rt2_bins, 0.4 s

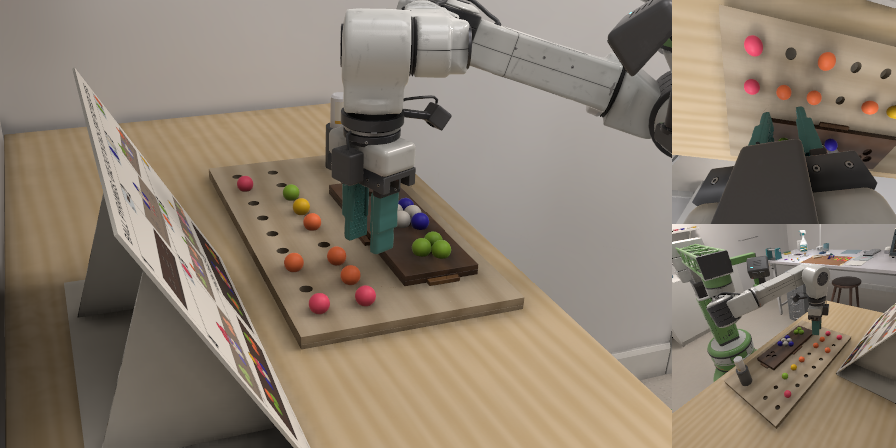R 818 221 74, 0 0 -100, 56 -83 0, 35. Camera 954 1120 532, -10 -89 -44, -99 10 1

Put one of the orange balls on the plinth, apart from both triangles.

0 143 134 119 128 129 139 161
